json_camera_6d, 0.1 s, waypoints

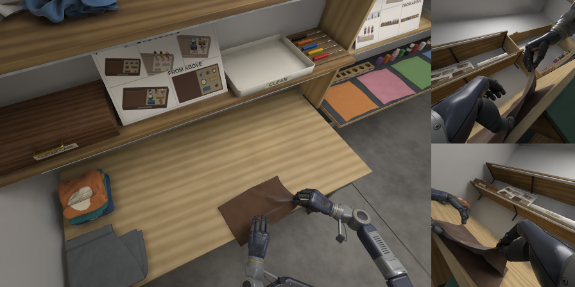R 343 248 989, -68 7 73, -58 -67 -47, 0, tips 15 42 125, 22 50 126, 6 50 125, -13 47 122, -27 49 109. L 202 347 978, 20 -40 89, -11 90 43, 54, tips 15 -12 124, 21 -81 125, 4 -81 125, -13 -81 122, -27 -84 109. Base. Camera 1063, -1 -55 -84
{"right": {"position": [0.343, 0.248, 0.989], "rotation": [-0.457, 0.741, -0.491, -0.576, -0.668, -0.472], "gripper": 0.000, "thumb": [0.015, 0.042, 0.125], "index": [0.022, 0.050, 0.126], "middle": [0.006, 0.050, 0.125], "ring": [-0.013, 0.047, 0.122], "little": [-0.027, 0.049, 0.109]}, "left": {"position": [0.202, 0.347, 0.978], "rotation": [0.973, 0.185, -0.138, -0.110, 0.897, 0.428], "gripper": 0.054, "thumb": [0.015, -0.012, 0.124], "index": [0.021, -0.081, 0.125], "middle": [0.004, -0.081, 0.125], "ring": [-0.013, -0.081, 0.122], "little": [-0.027, -0.084, 0.109]}, "base": [0.000, 0.000, 0.000]}

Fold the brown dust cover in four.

{"right": {"position": [0.343, 0.249, 0.990], "rotation": [-0.458, 0.743, -0.488, -0.574, -0.666, -0.476], "gripper": 0.000, "thumb": [0.020, 0.081, 0.103], "index": [0.018, 0.027, 0.114], "middle": [0.005, 0.039, 0.119], "ring": [-0.013, 0.047, 0.122], "little": [-0.027, 0.049, 0.109]}, "left": {"position": [0.183, 0.355, 0.973], "rotation": [0.973, 0.184, -0.139, -0.109, 0.897, 0.428], "gripper": 0.054, "thumb": [0.015, -0.012, 0.124], "index": [0.021, -0.081, 0.125], "middle": [0.004, -0.081, 0.125], "ring": [-0.013, -0.081, 0.122], "little": [-0.027, -0.083, 0.109]}, "base": [0.000, 0.000, 0.000]}
